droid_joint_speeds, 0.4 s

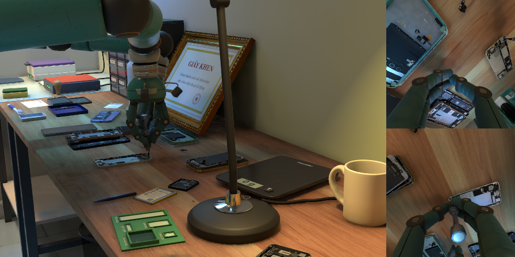R joints 114 55 -89 100 94 -76 -90, 514 -111 62, 1 0 -100, -93 36 -1, 3, tips 0 -9 145, 12 9 146, -12 13 145. L joints 105 33 -73 58 -79 91 -91, 563 42 37, -28 -12 -95, -70 -65 29, 0, tips 0 6 145, 12 -4 146, -12 -3 146. Torso joints 382. Base. Camera 71 -1256 391, 43 87 -25, 90 -45 -2

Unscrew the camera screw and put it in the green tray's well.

[-0.02, -0.01, 0.05, -0.04, 0.00, -0.04, -1.79, 1.00, 0.000, 0.000, 0.000, 0.000, 0.000, 0.000, 0.000, 0.000, 0.000, 0.01, 0.01, 0.00, 0.01, 0.00, 0.01, 0.01, 1.00, 0.000, 0.000, 0.000, 0.000, 0.000, 0.000, 0.000, 0.000, 0.000, -0.004, 0.000, 0.000, 0.000]
